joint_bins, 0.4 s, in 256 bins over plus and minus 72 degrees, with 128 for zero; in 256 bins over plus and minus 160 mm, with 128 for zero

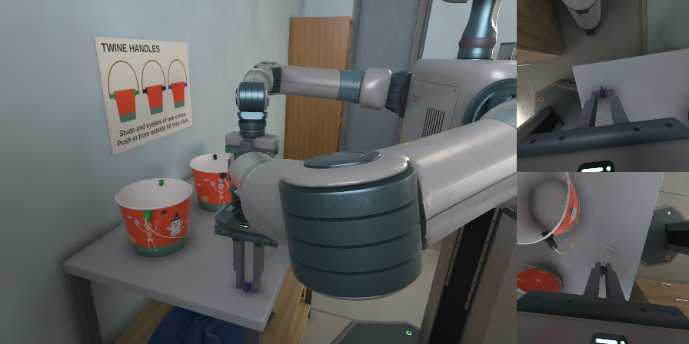R joints 94 27 -94 115 -88 86 17, 518 -71 111, 0 1 -100, -94 33 0, 12. L joints 88 38 -103 117 81 -78 151, 519 159 13, 0 0 -100, 94 -34 0, 26. Torso joints 634. Base. Camera 507 700 470, -1 -94 -35, -100 0 2

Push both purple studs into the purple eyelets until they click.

128 128 128 128 128 128 128 0 128 128 128 128 128 128 128 0 128 128 128 128
